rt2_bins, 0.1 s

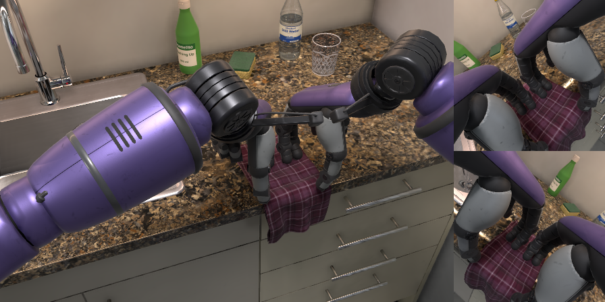R 764 -87 30, -8 11 -99, 95 30 -4, 80, tips 27 30 217, 41 136 219, 11 137 218, -17 70 113, -37 69 101. L 759 16 31, -8 -12 -99, -97 24 5, 80, tips 27 -31 217, 41 -136 219, 11 -138 218, -17 -71 113, -37 -69 102. Camera 113 202 713, 73 -13 -67, -21 -98 -4

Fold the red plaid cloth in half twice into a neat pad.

0 123 127 128 128 128 126 125 128 128 128 128 128 128 128 128 128 128 128 128 128 128 128 123 127 128 128 128 127 135 127 139 129 129 122 129 128 124 129 128 128 132 127 129 133
